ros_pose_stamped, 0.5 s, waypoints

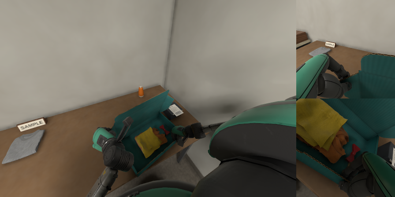R 275 -337 48, -13 -3 -99, 97 19 -14, 0, tips 16 38 124, 22 52 125, 4 52 125, -13 52 121, -28 50 109. L 378 15 255, 55 -24 -80, -63 -74 -21, 0, tips 14 -40 124, 22 -51 126, 7 -53 125, -10 -43 56, -22 -42 51. Base. Head -26 41. Camera 78 -37 688, 67 -33 -66, -43 -90 0
right_pose: {position: {x: 0.2754, y: -0.3372, z: 0.0479}, orientation: {x: -0.632, y: -0.772, z: 0.054, w: 0.041}}
right_gripper: {position: 0.0000}
right_thumb: {thumb_x: 0.0158, thumb_y: 0.0385, thumb_z: 0.1239}
right_index: {index_x: 0.0217, index_y: 0.0516, index_z: 0.1251}
right_middle: {middle_x: 0.0045, middle_y: 0.0521, middle_z: 0.1246}
right_ring: {ring_x: -0.0129, ring_y: 0.0516, ring_z: 0.1215}
right_little: {little_x: -0.0278, little_y: 0.0495, little_z: 0.1090}
left_pose: {position: {x: 0.3778, y: 0.0152, z: 0.2553}, orientation: {x: 0.879, y: -0.359, z: 0.315, w: 0.007}}
left_gripper: {position: 0.0000}
left_thumb: {thumb_x: 0.0142, thumb_y: -0.0401, thumb_z: 0.1240}
left_index: {index_x: 0.0218, index_y: -0.0513, index_z: 0.1258}
left_middle: {middle_x: 0.0066, middle_y: -0.0533, middle_z: 0.1246}
left_ring: {ring_x: -0.0098, ring_y: -0.0426, ring_z: 0.0557}
left_little: {little_x: -0.0220, little_y: -0.0416, little_z: 0.0509}
base: {forward: 0.0000, left: 0.0000, turn_left: 0.000}
head: {pan: -0.449, tilt: 0.719}

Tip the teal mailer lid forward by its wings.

right_pose: {position: {x: 0.2831, y: -0.3318, z: 0.0479}, orientation: {x: -0.660, y: -0.749, z: 0.052, w: 0.044}}
right_thumb: {thumb_x: 0.0186, thumb_y: 0.0579, thumb_z: 0.1159}
right_index: {index_x: 0.0206, index_y: 0.0439, index_z: 0.1220}
right_middle: {middle_x: 0.0047, middle_y: 0.0476, middle_z: 0.1224}
right_ring: {ring_x: -0.0123, ring_y: 0.0481, ring_z: 0.1199}
right_little: {little_x: -0.0264, little_y: 0.0487, little_z: 0.1089}
left_pose: {position: {x: 0.4075, y: 0.0126, z: 0.2550}, orientation: {x: 0.867, y: -0.388, z: 0.313, w: 0.016}}
left_thumb: {thumb_x: 0.0190, thumb_y: -0.0670, thumb_z: 0.1111}
left_index: {index_x: 0.0197, index_y: -0.0373, index_z: 0.1196}
left_middle: {middle_x: 0.0054, middle_y: -0.0423, middle_z: 0.1191}
left_ring: {ring_x: -0.0099, ring_y: -0.0420, ring_z: 0.0559}
left_little: {little_x: -0.0217, little_y: -0.0416, little_z: 0.0509}
base: {forward: 0.0001, left: -0.0001, turn_left: 0.000}
